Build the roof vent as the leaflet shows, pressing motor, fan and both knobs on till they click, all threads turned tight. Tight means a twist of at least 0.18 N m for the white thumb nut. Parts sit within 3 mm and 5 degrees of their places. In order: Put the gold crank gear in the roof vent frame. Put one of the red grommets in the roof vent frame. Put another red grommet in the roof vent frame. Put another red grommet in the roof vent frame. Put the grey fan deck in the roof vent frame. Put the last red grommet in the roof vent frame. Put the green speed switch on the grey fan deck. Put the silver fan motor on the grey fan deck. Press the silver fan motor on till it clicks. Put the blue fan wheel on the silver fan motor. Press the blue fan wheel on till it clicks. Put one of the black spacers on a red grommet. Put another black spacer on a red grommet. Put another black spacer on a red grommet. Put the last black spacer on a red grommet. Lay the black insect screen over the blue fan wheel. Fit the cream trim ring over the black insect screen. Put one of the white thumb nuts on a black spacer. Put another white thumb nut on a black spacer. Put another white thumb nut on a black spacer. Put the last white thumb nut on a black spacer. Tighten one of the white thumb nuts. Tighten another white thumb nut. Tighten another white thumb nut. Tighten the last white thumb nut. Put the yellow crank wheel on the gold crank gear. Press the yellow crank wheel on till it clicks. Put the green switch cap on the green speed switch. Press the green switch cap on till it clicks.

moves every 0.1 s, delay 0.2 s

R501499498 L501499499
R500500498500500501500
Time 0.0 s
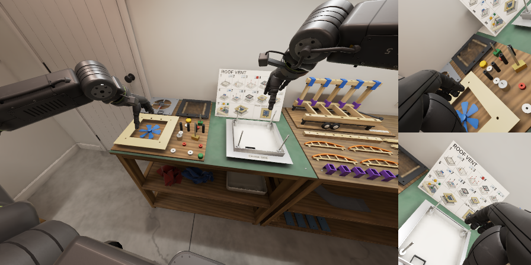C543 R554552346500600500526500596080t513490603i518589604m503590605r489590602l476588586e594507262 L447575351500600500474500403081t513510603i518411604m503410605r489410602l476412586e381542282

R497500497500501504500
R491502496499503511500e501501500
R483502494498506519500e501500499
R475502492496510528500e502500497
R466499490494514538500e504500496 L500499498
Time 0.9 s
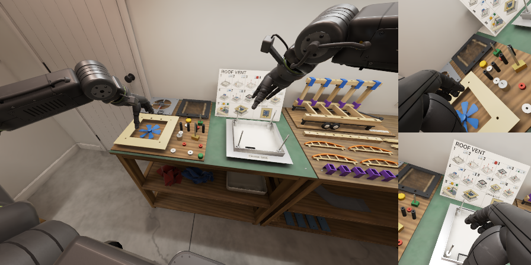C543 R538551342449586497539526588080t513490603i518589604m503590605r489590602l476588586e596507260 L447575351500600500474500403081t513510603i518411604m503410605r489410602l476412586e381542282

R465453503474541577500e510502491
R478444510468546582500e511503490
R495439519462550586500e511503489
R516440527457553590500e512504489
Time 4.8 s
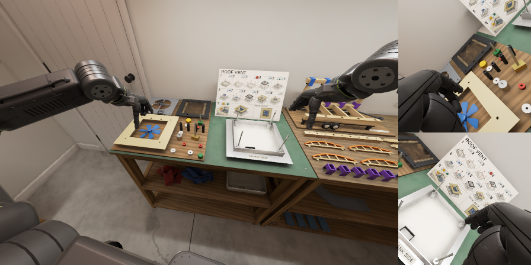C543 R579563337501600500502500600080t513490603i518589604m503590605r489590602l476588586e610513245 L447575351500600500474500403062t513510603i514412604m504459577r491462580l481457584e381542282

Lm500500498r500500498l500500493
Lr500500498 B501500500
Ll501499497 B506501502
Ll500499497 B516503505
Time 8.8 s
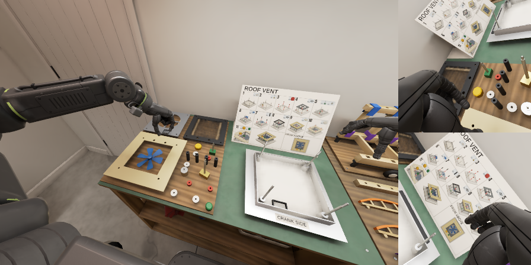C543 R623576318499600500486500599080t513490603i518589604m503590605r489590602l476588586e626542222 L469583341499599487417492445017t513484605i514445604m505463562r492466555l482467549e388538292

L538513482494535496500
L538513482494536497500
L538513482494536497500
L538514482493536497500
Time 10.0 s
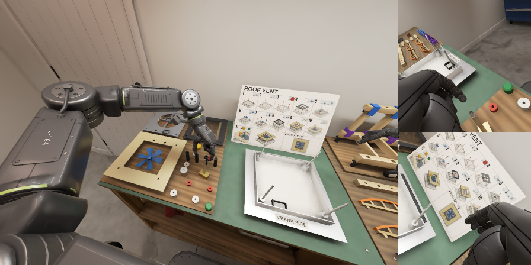C543 R634579313500600500482500598080t513490603i518589604m503590605r489590602l476588586e626545218 L502601326484595475414499551032t513492604i513429605m505463563r492466556l482467550e425544320

R498498498
hold
hold
hold
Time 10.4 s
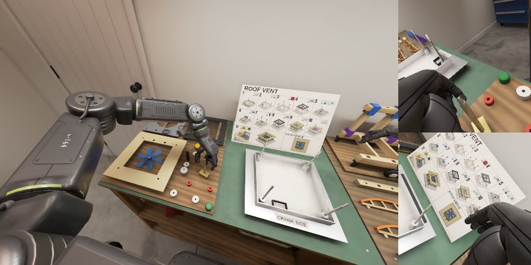C543 R634579313500600500482500598080t513490603i518589604m503590605r489590602l476588586e626545218 L504613325483595475417500556032t513492604i513429605m505463563r492466556l482467550e429550322

L498500499
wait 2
R498499499
R497499500
hold
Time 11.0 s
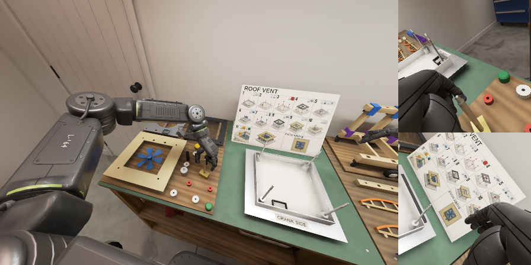C543 R634579313500600500482500598080t513490603i518589604m503590605r489590602l476588586e626545218 L504613325484595475417500556032t513492604i513429605m505463563r492466556l482467550e429551322

hold
R498498499
hold
hold
hold
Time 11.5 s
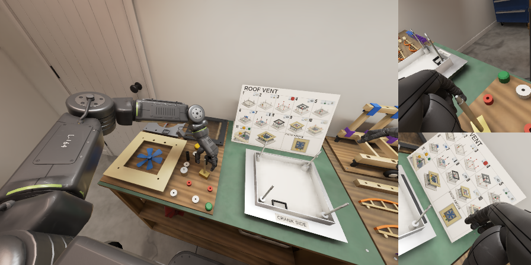C543 R634579313500600500482500598080t513490603i518589604m503590605r489590602l476588586e626545218 L504613325484595475417500556032t513492604i513429605m505463563r492466556l482467550e429551322

L499507499i500501500
L499516499500499501500
L498526499
L498532499t500499500
L498531498500499500500
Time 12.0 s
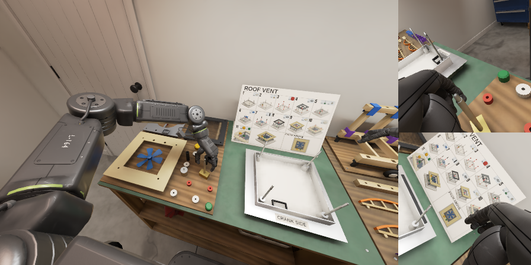C543 R634579313500600500482500598080t513490603i518589604m503590605r489590602l476588586e626545218 L504616325483595475417500555032t513492604i513430605m505463563r492466556l482467550e429553322

L498526498e505512501
L498517499
hold
hold
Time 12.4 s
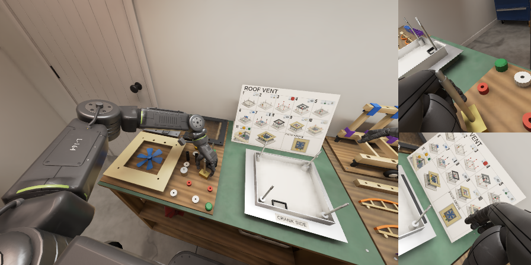C543 R634579313500600500482500598080t513490603i518589604m503590605r489590602l476588586e626545218 L504624325483595474416500555032t513491604i513430605m505463563r492466556l482467550e430557322

hold
L499500499
hold
hold
hold
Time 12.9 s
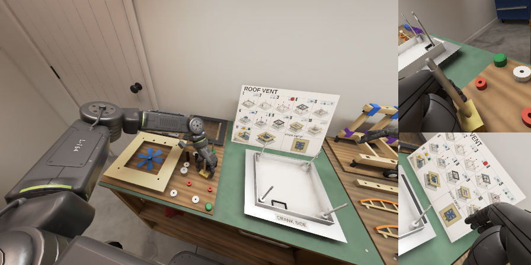C543 R634579313500600500482500598080t513490603i518589604m503590605r489590602l476588586e626545218 L504627325483595475416500554031t513491604i513430605m505463563r492466556l482467550e431558322

hold
L498499499
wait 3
Lt500497500i500502500
L499500499t500495500i500505500
L499501499t500495500
Lt500495500i500505500
L499502499i500505500
Lt499500500i500502500
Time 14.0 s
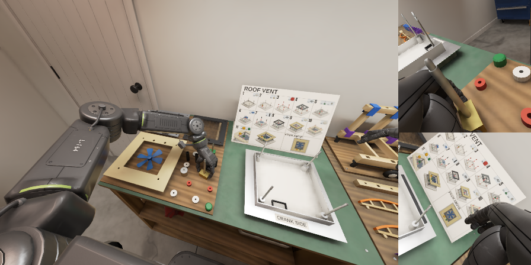C543 R634579313500600500482500598080t513490603i518589604m503590605r489590602l476588586e626545218 L503627324483595475416500554025t513487604i513434605m505463563r492466556l482467550e430558322

Lt500495500i500506499m500500499r500500499
Lt500487498i501513497m500500497r500500498l501500498
Lt502481496i502517496r500500497
Lt501482496m500500497
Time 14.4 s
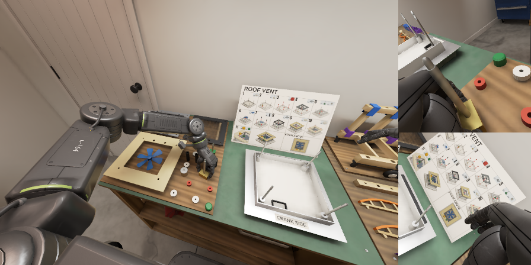C543 R634579313500600500482500598080t513490603i518589604m503590605r489590602l476588586e626545218 L503628324483595475416500554023t513486604i513437605m505463562r492466555l482467550e431558322

L499500499501501500500t501481496i502518496m500500497r500500498l501500498
L499498499501502500500r500500498
L499492499m500500497r500500498l500500498
L500482499r500500498l500500498
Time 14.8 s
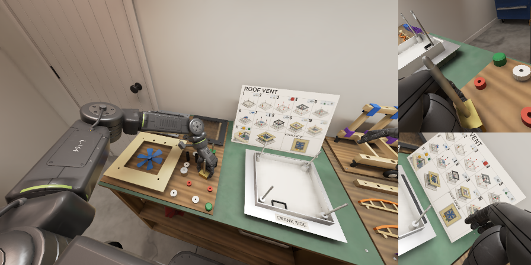C543 R634579313500600500482500598080t513490603i518589604m503590605r489590602l476588586e626545218 L504628324483595475416499555022t513484604i513437605m505463558r492467552l483467547e431558322

L502466498500500499500
L508453495500499499500m500500498r500500498l500500498e497478499
L521445488500497500500e508471501
L537443480500494500500e518468502
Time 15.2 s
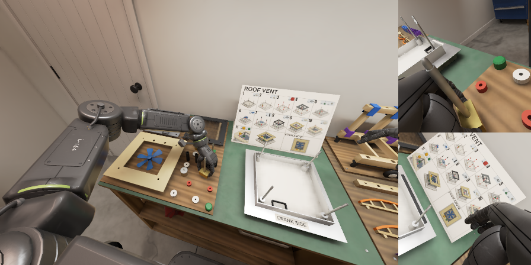C543 R634579313500600500482500598080t513490603i518589604m503590605r489590602l476588586e626545218 L504622324483596476417499556022t512484604i513437605m505463556r492467550l482467545e430554322

L552449473499492500500t502481496m500499498r500499499l500499499e529471503
L561457468499491500500e539474503
L566462466499490500500e546477502
L568465465500490499500e551478500
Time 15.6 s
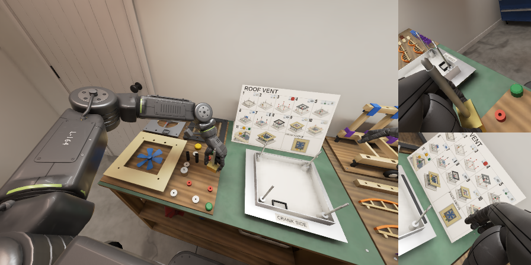C543 R634579313500600500482500598080t513490603i518589604m503590605r489590602l476588586e626545218 L513607320484596475414499552022t513484604i513437605m505463554r492467549l482467544e434546322

L569465464500490499500r500499499l500499499e553476496
R498499499 L569466464500490499500e555481494
L569466464500490499500e556485491
L569468464500489499500e557486487
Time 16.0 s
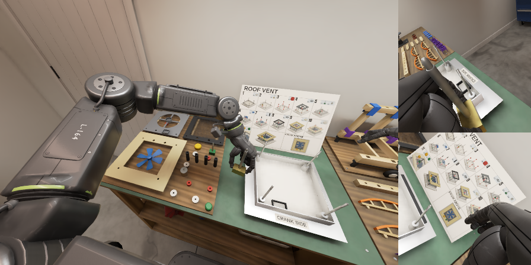C543 R634579313500600500482500598080t513490603i518589604m503590605r489590602l476588586e626545218 L537594308487595473409499542022t513484604i513437605m505462553r492465548l482466543e453537322

L568479464500489499500r499499499e558490484
L564496467500490499500e557501484
L547525475500493499500e545526492
L529552485e527554501
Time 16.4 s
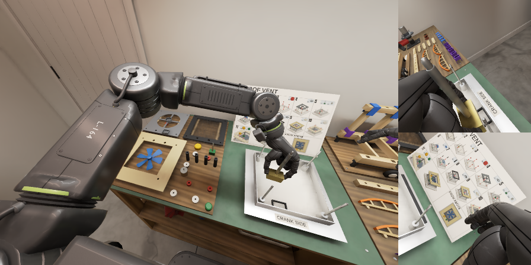C543 R633579313500600500482500598080t513490603i518589604m503590605r489590602l476588586e626545218 L559585298489595472405499531022t513484604i513437605m505462553r492465547l482465543e470533318

L512568493e512572506
Re500500501 L503571498e504575505
L499561499500499499500e501566501
L499547499e500551498
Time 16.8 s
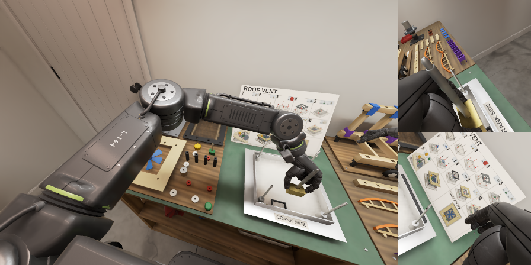C543 R633579313500600500482500598080t513490603i518589604m503590605r489590602l476588586e625545218 L568600293491595471404499527022t513484604i513437605m505462553r491464547l482465543e477551319

L499529498e500534497
Le500518498
Re499495501
hold
